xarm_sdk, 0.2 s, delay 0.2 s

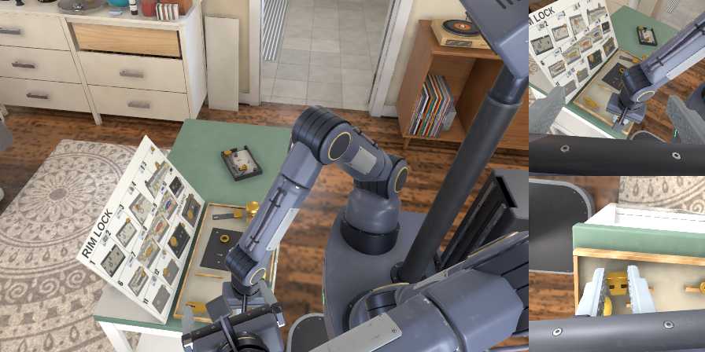R 365 117 31, 0 0 -100, 99 17 0, 23. L 370 278 391, 32 -80 -50, -89 -43 11, 110. Base. Camera 290 564 948, 7 -72 -69, -99 -12 3
right.set_servo_cartesian([365.5, 117.2, 31.0, -179.8, 0.0, 99.8])
right.set_gripper_position(176)
left.set_servo_cartesian([369.6, 277.7, 391.0, 167.1, -59.1, -53.2])
left.set_gripper_position(850)
base.move(0.0, 0.0, 0.0)

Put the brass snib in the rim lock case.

right.set_servo_cartesian([365.2, 117.9, 40.7, -179.7, 0.1, 99.8])
right.set_gripper_position(0)
left.set_servo_cartesian([369.4, 277.7, 391.0, 167.3, -59.1, -53.3])
base.move(0.1, 0.0, 0.0)
